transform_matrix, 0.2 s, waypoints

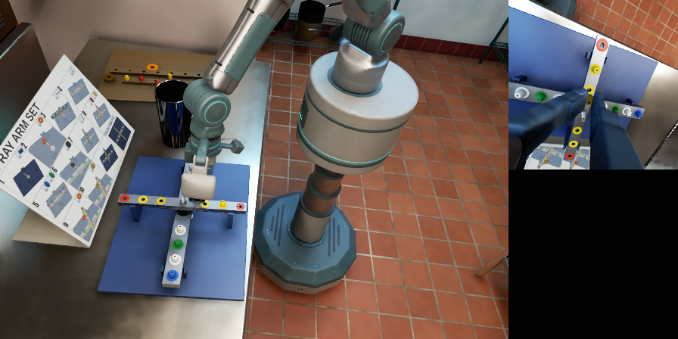R 395 485 1035, -2 16 -99, -11 98 17, 11. Base. Camera 266 1017 1777, 2 -65 -76, -98 -15 10
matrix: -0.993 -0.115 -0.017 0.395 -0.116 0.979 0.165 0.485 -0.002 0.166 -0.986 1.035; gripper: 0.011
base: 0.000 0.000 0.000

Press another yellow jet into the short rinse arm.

matrix: -0.992 -0.122 -0.021 0.395 -0.124 0.977 0.171 0.491 0.000 0.172 -0.985 1.016; gripper: 0.010
